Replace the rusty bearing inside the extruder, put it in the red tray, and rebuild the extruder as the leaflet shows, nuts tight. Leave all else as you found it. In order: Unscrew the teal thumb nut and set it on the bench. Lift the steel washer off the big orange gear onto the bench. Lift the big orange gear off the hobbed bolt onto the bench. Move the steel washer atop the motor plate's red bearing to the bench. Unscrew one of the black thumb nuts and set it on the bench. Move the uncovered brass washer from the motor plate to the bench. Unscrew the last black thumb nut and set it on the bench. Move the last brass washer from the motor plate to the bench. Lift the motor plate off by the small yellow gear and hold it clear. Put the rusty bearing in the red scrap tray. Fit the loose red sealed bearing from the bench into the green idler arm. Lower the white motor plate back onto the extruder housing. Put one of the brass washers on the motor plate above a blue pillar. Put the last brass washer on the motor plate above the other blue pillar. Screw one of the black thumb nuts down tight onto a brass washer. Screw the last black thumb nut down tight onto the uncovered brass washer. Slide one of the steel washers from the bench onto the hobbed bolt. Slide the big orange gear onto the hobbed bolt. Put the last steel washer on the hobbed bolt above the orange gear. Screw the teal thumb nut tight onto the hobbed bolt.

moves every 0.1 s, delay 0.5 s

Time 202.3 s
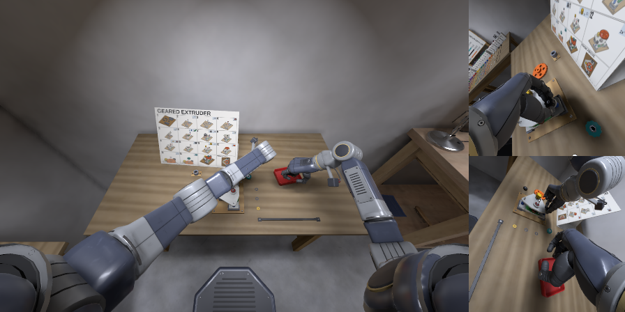C550 R560647342499600500406499533011t517528606i517566608m507544574r490540566l478539560e595612262 L497662353500600500600500499018t514471625i525438626m506438625r490458556l478458551e472599296 E500550

L499499499500549499500i499498499l501501503e454518485
L499499500500549500500r500500503l501502504
L499499500500549500500r500500502l501502503
L499499500500549500500t501500500r500500502e461508482
L499499500500549500500r500500502l500500502
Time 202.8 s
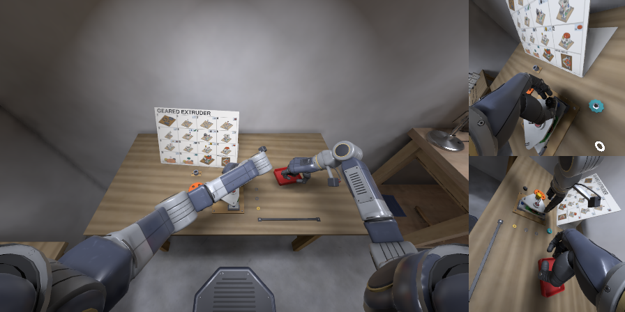C550 R560647342499600500406499533011t517528606i517566608m507544574r490540566l478539560e595612262 L497660352500600500582500443030t514476625i524431626m506431625r490460558l478459552e458609292 E500550

L499499500500548499500r500500502e466496493
L499499500500548499500r500500502
L499499500500547500500l500499501
L499500500500545500500
L499499499500543499500
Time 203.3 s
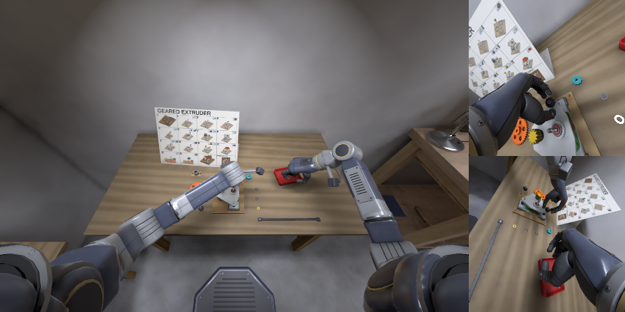C550 R561647342499600500406499533011t517528606i517566608m507544574r490540566l478539560e595612262 L497660353499600500502500400032t515477625i523430625m506430626r490460564l479462558e435617282 E500550

L499499500499543499500
L499498500499543500500
L500498500500543500500
L499501500500546500500
L499503499500544499500
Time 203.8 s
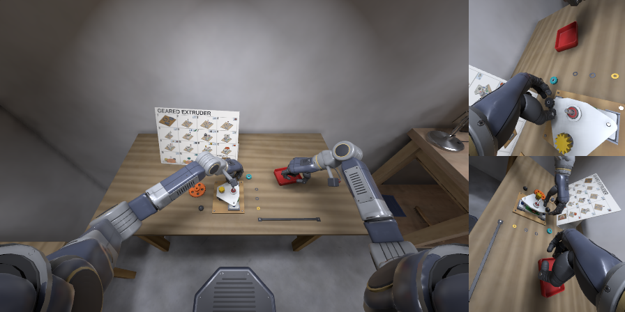C550 R561647342499600500406499533011t517528606i517566608m507544574r490540566l478539560e596612262 L498661352499600500424500436032t515477625i523430625m506430626r490460566l478461559e419610284 E500550

L500501499500526498500
L500499499
hold
hold
Lt500494500i500504500m500506500
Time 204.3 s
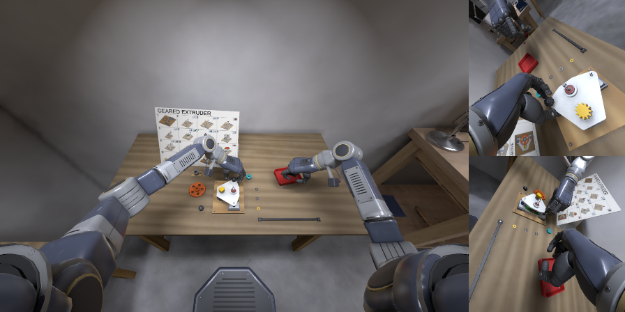C550 R561647342500600500406500533011t517528606i517566608m507544574r490540566l478539560e596612262 L497661353499600500401499514032t515477625i523430625m506430626r490460566l478461559e425600297 E500550

hold
Lt500495500i500504500m500506500
L499499499500499500500t500495500i500504500m500506500
L499499498500498500500t499500500i500504501m500506500
L499499498500497500500i500504500m500501499e497498500
